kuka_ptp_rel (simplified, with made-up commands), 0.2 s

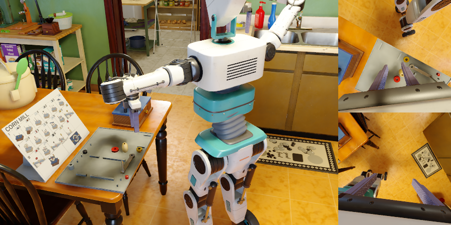R joints -9 128 32 100 -49 100 -152, 364 -355 1216, 0 0 -100, 0 -100 0, 128. L joints 76 98 -95 137 77 -75 -58, 260 379 881, 0 0 -100, -99 14 0, 48. Torso joints 391. Base. Camera -1022 916 1732, 76 -43 -49, -51 -86 -3

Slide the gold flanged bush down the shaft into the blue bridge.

R: PTP_REL {A1 -0.11, A2 0.10, A3 0.02, A4 -0.11, A5 0.03, A6 -0.02, A7 -0.05}
L: PTP_REL {A1 -4.85, A2 4.06, A3 -4.97, A4 1.76, A5 -6.99, A6 7.18, A7 6.97}
